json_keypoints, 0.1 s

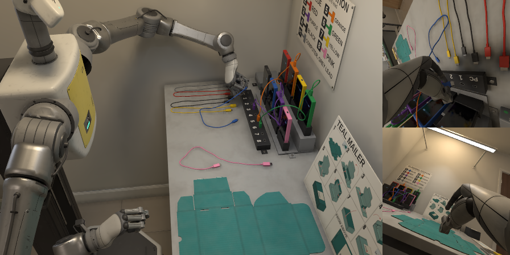R 278 -237 98, 84 31 -44, 47 -1 88, 9, tips 17 33 122, 18 68 124, 7 47 81, -11 44 71. L 711 413 85, 76 -11 -64, 53 69 50, 2, tips 18 -39 121, 19 -64 122, 7 -49 68, -11 -47 60. Base. Camera 398 -912 1025, 3 76 -65, 100 -8 -4
{"right": {"points": [176.9, -274.2, 151.3, 271.1, -237.0, 85.3, 284.7, -237.4, 110.8], "thumb": [16.7, 32.6, 122.0], "index": [18.0, 68.4, 123.8], "middle": [7.2, 47.0, 80.6], "ring": [-10.7, 43.8, 71.5]}, "left": {"points": [620.3, 427.0, 162.1, 716.9, 420.9, 90.2, 705.4, 405.9, 79.4], "thumb": [17.8, -38.6, 120.9], "index": [18.7, -64.4, 122.4], "middle": [7.0, -48.7, 67.5], "ring": [-11.1, -47.0, 59.8]}, "base": [0.0, 0.0, 0.000]}

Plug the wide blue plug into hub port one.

{"right": {"points": [176.9, -274.2, 151.1, 271.1, -237.0, 85.2, 284.8, -237.5, 110.7], "thumb": [16.9, 32.7, 122.0], "index": [17.9, 68.3, 123.8], "middle": [7.1, 47.1, 80.7], "ring": [-10.8, 44.0, 71.2]}, "left": {"points": [625.6, 424.6, 147.0, 726.6, 422.0, 81.6, 719.3, 405.0, 74.0], "thumb": [20.7, -69.1, 104.9], "index": [25.8, -35.2, 101.5], "middle": [7.0, -49.3, 66.8], "ring": [-11.1, -47.0, 59.9]}, "base": [0.0, 0.1, 0.001]}
